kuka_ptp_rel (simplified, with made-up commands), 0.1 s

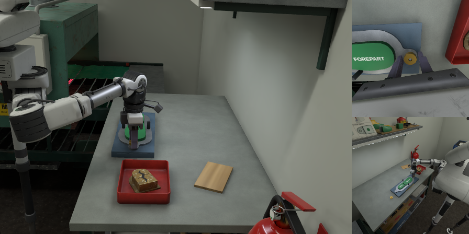R joints 76 98 -76 124 104 -97 -141, 613 -85 49, -1 0 -100, 20 -98 0, 40. Torso joints 525. Base. Camera 685 -1203 607, 6 92 -38, 100 -4 5

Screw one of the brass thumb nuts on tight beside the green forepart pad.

GRIP(14.8)
